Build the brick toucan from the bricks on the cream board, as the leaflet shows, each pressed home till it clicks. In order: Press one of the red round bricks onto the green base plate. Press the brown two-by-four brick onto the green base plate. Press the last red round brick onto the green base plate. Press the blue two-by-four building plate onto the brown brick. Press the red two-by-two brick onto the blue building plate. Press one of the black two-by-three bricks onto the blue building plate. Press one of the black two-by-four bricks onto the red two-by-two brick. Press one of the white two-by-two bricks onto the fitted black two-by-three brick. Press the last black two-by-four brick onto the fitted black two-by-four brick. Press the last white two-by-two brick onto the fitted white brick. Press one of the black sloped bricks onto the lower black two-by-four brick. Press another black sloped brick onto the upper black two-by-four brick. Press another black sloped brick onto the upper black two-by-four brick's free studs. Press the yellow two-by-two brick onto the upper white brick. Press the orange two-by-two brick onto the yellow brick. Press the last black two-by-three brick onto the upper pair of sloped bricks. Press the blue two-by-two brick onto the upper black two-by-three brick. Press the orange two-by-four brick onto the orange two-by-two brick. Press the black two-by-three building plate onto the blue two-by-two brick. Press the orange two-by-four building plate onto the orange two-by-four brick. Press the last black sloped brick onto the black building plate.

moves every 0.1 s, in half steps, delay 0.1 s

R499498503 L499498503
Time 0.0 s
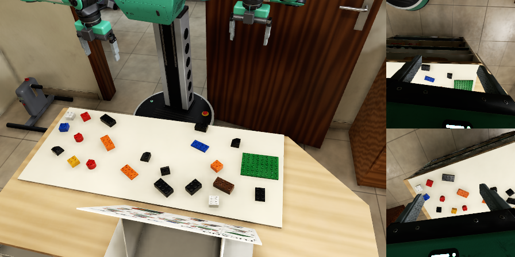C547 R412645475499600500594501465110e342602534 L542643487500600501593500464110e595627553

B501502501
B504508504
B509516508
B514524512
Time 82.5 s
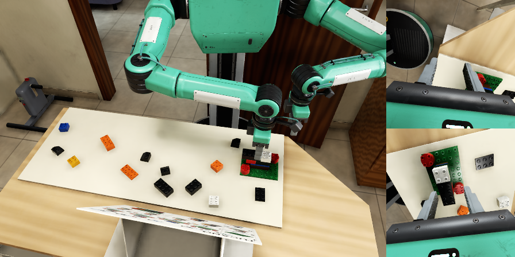C547 R538690398499600500473500404052e451629431 L580699432500600500493500400052e667645464

R383514476500522500500e411502521
R383522476500524500500e415506525
R385526475500524500500e418512530
R385530475500524500500e422514533
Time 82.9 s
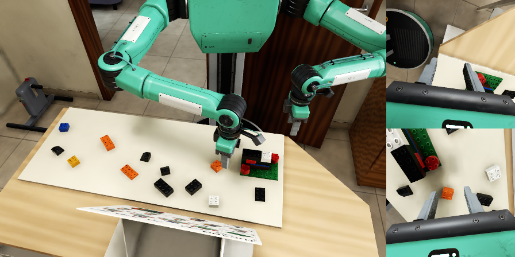C547 R512694392499600500457500410052e431630437 L580699432500600500493500400052e667644464

R385530475500524500500e427514534
R385528475500524500500e433514536
R385528475500524500500e438512537
R386528477500522500500e444510536
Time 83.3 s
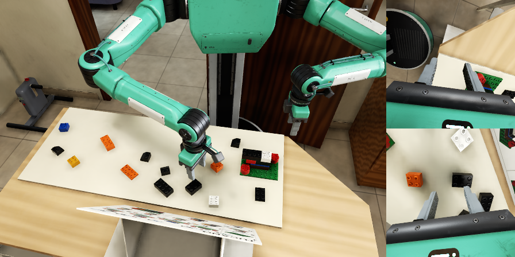C547 R487701386500600500441500419052e416633445 L580699432500600500493500400052e667645464

R397526480500518500500e457506529
R411522481500514500500
R435514486498510501500
R458508491498506501500
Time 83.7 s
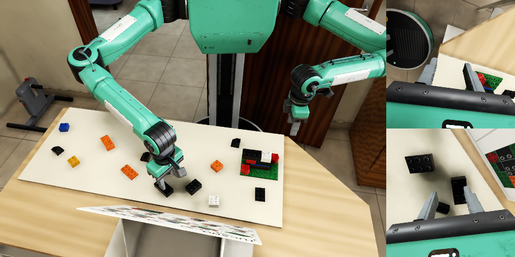C547 R467707382500600500432500427052e407634451 L580699432500600500493500400052e667645464

R480504497
R494500501
hold
hold
hold
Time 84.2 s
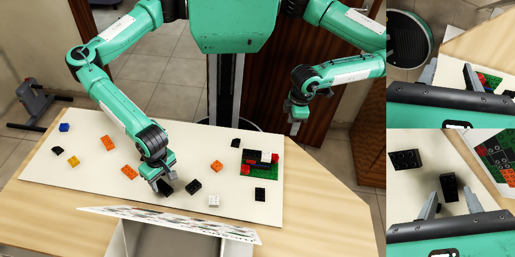C547 R464707382500600500431500427052e406634452 L580699432500600500493500400052e667645464

hold
R504498503
hold
hold
R501498502
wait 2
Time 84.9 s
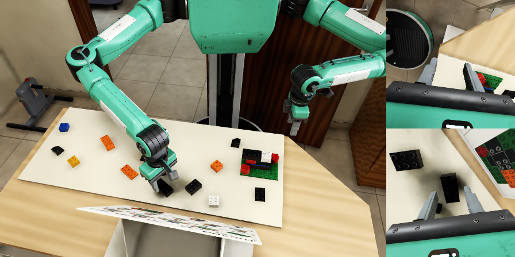C547 R465707382500600500431500427052e406635452 L580699432500600500493500400052e667645464

R499504503500502500500
R499510503
R499514503
R499512503
hold
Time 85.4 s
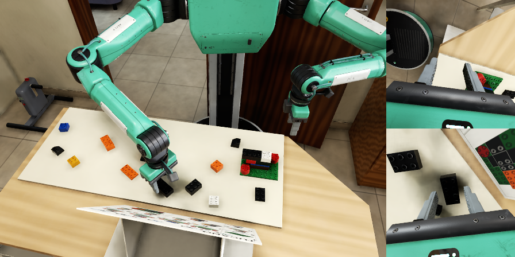C547 R465710382500600500431500428052e406636452 L580699432500600500493500400052e667645464

hold
hold
R499498503500502500460
R499498503500502500460
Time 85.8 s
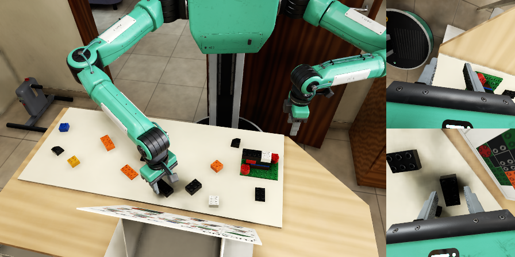C547 R465710382500600500431500428050e406636452 L580699432500600500493500400052e667645464

R499498503500500500460
hold
hold
hold
R503482501
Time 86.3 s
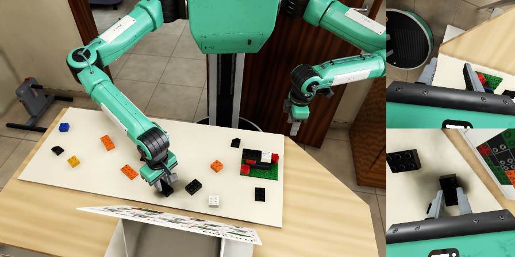C547 R465710382500600500430500428025e406636452 L580699432500600500493500400052e667645464

R509464504500502500500
R529448511500510500500
R553440516500520500500
R579440522500530500500
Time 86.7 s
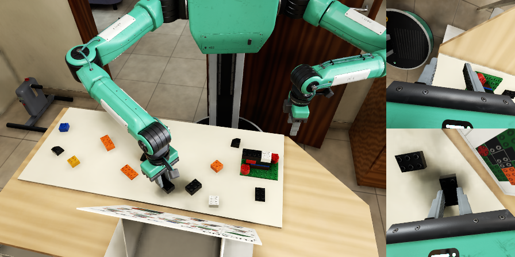C547 R469702383500600500426500432025e408632450 L580699432500600500493500400052e667645464

R596450528500536500500
R606462530500540500500
R607470531500544500500
R608474533500546500500
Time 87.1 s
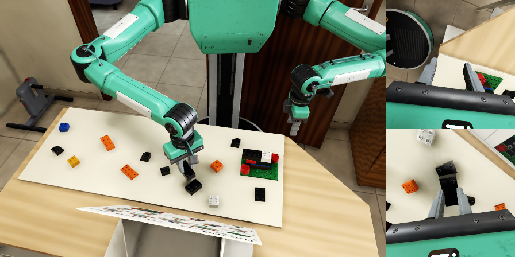C547 R491692389500600500410499456025e418630443 L580699432500600500493500400052e667645464

R607476531500546500500
R609478530499546498500e574490465
R610480532499544498500
R610482532502542499500
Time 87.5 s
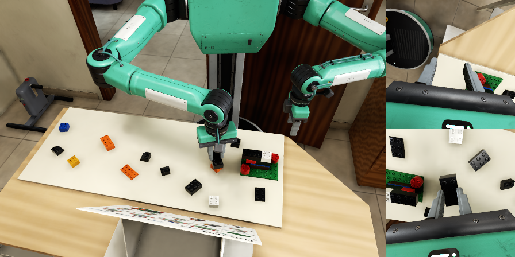C547 R515687395499600499401499489025e434628435 L580699432500600500493500400052e667645464

R608486533502540499500
R600496531500532500500
R585506525500524500500
R554516518499514498500
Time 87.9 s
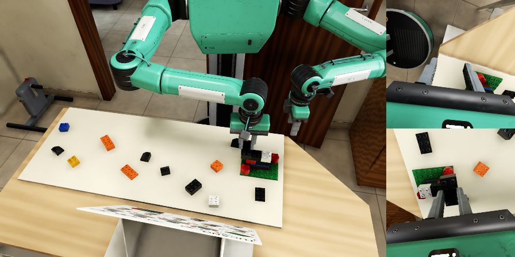C547 R538686401499600500401499516025e453628431 L580699432500600500493500400052e667645464

R524522510
R505516504
hold
hold
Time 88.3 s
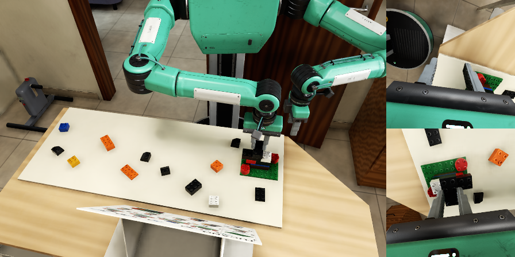C547 R544690403499600499402500520025e456630431 L580699432500600500493500400052e667645464

hold
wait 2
R497498502
hold
R497498502
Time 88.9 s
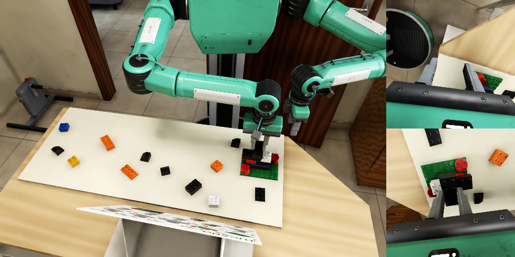C547 R544690403499600499402500520025e455630431 L580699432500600500493500400052e667645464

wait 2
R497504502
R496510500
R497510504499500503500
R498506505
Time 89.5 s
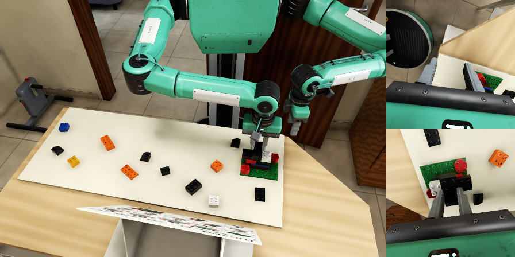C547 R543691403499600499402499520025e455631431 L580699432500600500493500400052e667645464

R499504503500500500500
R500504500
R500514500
R499524503
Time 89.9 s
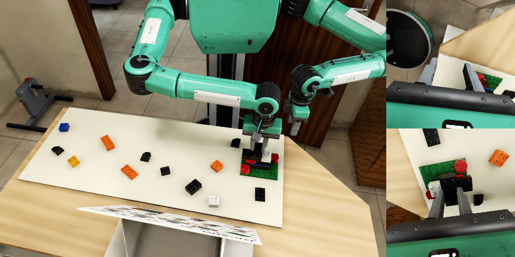C547 R543692403498600499402498520025e456631431 L580699432500600500493500400052e667645464

R498522501
hold
R498510501
R498502501
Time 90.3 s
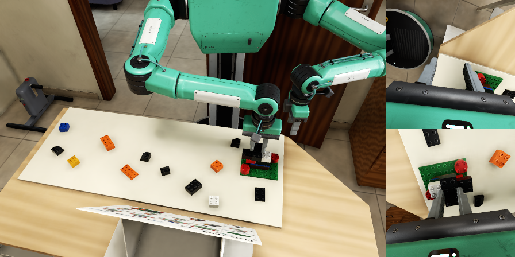C547 R543693403498600499402499520025e456632431 L580699432500600500493500400052e667645464

hold
R499500503
hold
hold
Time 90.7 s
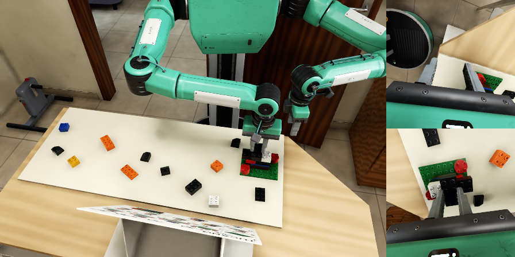C547 R543693403498600499402499520025e456632431 L580699432500600500493500400052e667645464

R498500501500500500527
hold
hold
hold
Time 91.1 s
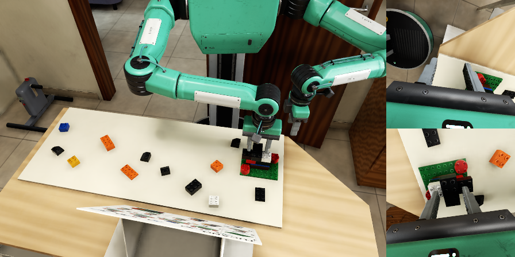C547 R544693403498600499402498520052e456632431 L580699432500600500493500400052e667645464

R497496504 L497496502
R495484503 L493484499
R488474502 L486470492
R462470501499496498500 L465462471
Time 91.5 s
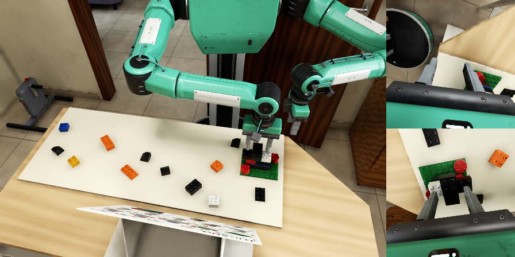C547 R543690403498600499402498520052e455630431 L579696431500600500493500400052e666644462

R433474499499492498500 L441462453
R405488494500488500500 L421470437
R391502495500484500500 L410480427
R388512497502482499500 L408488423e404494432
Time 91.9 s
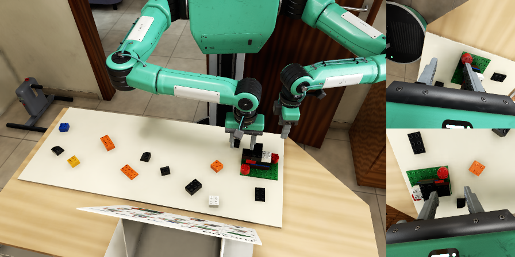C547 R524688402499600499401499511052e437629434 L563690417500600500493500400052e650644448

R389516498502482499500 L408494423e401492439
R391518497500482500500 L408496423
R392520496500480500500 L408498423
R392522496500480500500 L408500423
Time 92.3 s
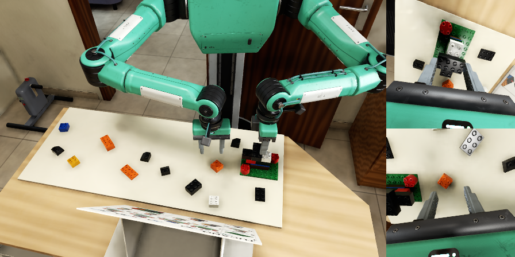C547 R500692401500600499400500497052e417630443 L543689400500600501493501400052e628642435

R392524496500480500500 L410500422
R392526496500482500500 L410504422
R398530498501482502500 L410512422
R412536499501486502500e457504538 L413524423
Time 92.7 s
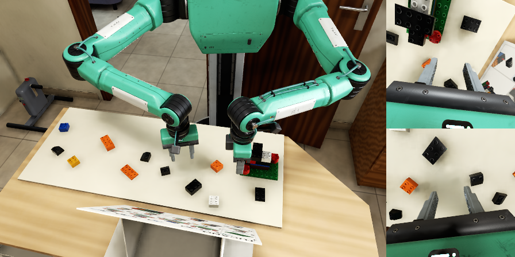C547 R476698400500600500402500482052e402632455 L523691382500600501493501400052e603641429

R430538498500490500500 L420538428
R455532498498492501500 L439556445
R479526500 L460568461
R497512502500498500500 L483560478
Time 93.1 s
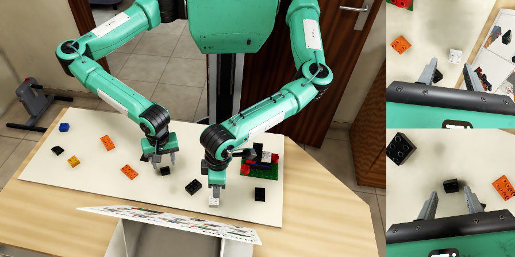C547 R464706399500600500403500476052e397634460 L508702369500600501493501400052e579643430

L496542493
L502522499
hold
hold
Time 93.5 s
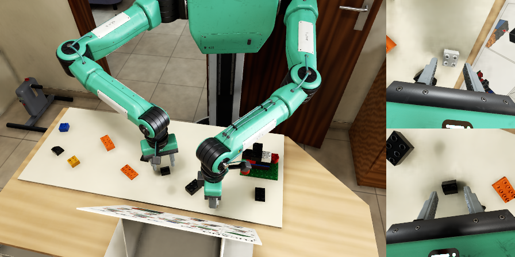C547 R464707399500600500403500476052e396634460 L507708368500600500493500400052e576645431

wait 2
L504498503
R504498503 L506498503e494492497
R505498502 L506498503
R505498502 L505496502
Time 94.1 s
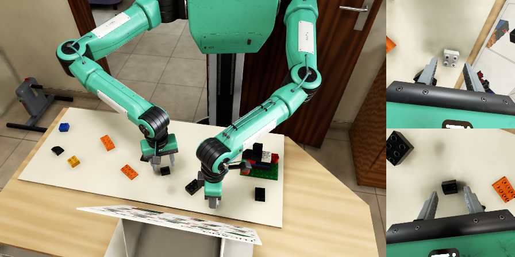C547 R465707399500600500403500476052e397634460 L508708368500600500493500400052e577644430

hold
hold
hold
R502504503 L502502503500498500500
R502512503 L502510503
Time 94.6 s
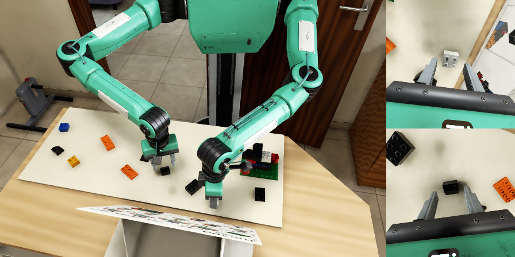C547 R465707399500600500403500476052e397634460 L508708368500600500493500400052e577644431

R501514502 L502514503
R500512500 L502512503
R501506502
hold
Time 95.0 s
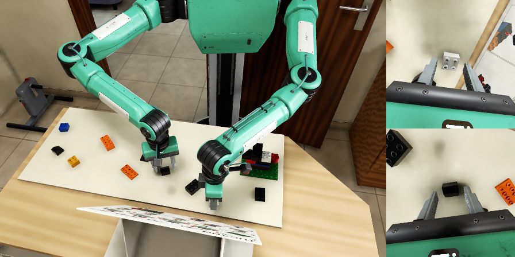C547 R465710399500600500403500476052e397635460 L508711368500600500494500400052e576646431

hold
R503498501
R503498501500500500460 L504498503500500500460
R501498502500500500460 L504498503500500500460
R501498502498500501460 L502498503500500500460
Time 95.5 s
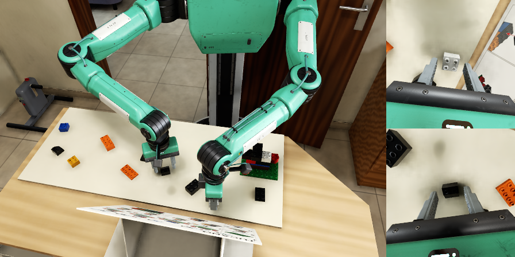C547 R465710399500600500403501476037e397635460 L508711368500600500494500400033e577646431

R502498503498500501473 L502498503500500500475
hold
hold
R503498501
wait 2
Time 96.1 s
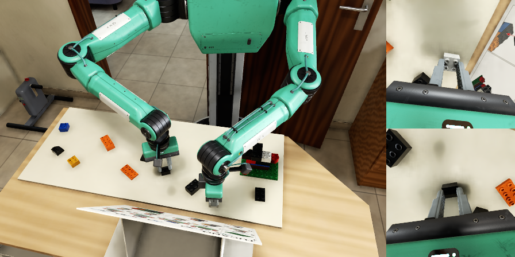C547 R465710399500600500403500476024e397635460 L508711368500600500494500400025e576646431

L504482503
L511466503
L531448503
L557438503500502500500
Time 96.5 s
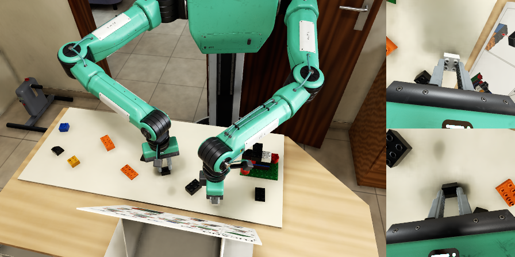C547 R465710399500600500403500476024e397635460 L511705368500600500494500400025e581643430

L585440505501506502500
L605450507503506501500
L613452517502506499500e607482502
L608454533500508500500e611484509
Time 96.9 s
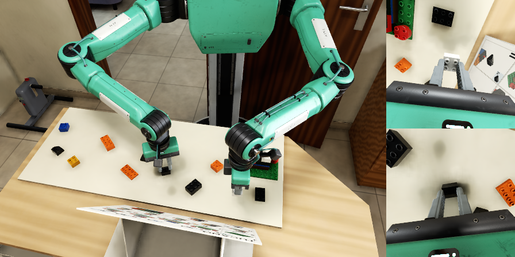C547 R465710399500600500403500476024e397635460 L532693370500600500490500401025e604640429

L594456557500508500500e612490519
L579460579503508501500e601494524
L562464598504508500500e589498528
L548474606502506499500e578500529
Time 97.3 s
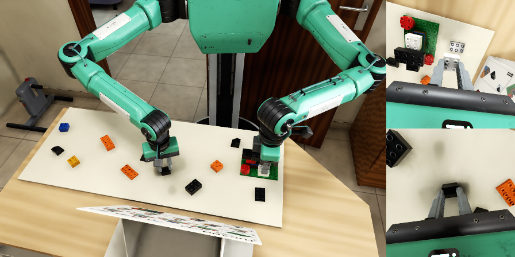C547 R465710399500600500403500476024e397635460 L549684386499600500483500401025e628638435

L535502595502504499500
L526530575503504501500
L515540542
L504536516
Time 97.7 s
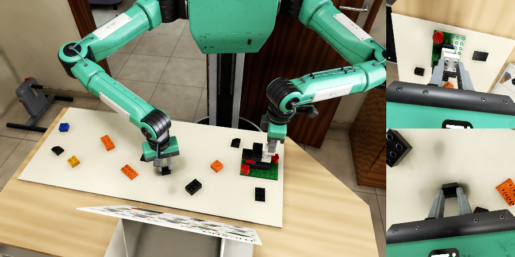C547 R465710399500600500403500476024e397636460 L555688402499600501481501402025e639641440

L500520504
hold
hold
hold
hold
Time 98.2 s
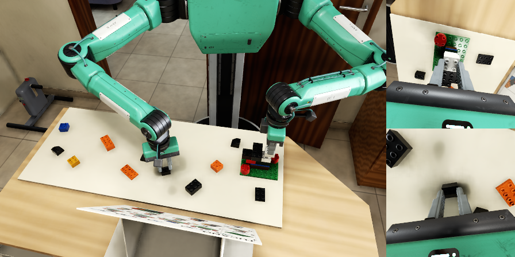C547 R465710399500600500403500476024e397636460 L555691402499600501481501402025e639643441

hold
L498498501
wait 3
L496504505
L491508505499502498500
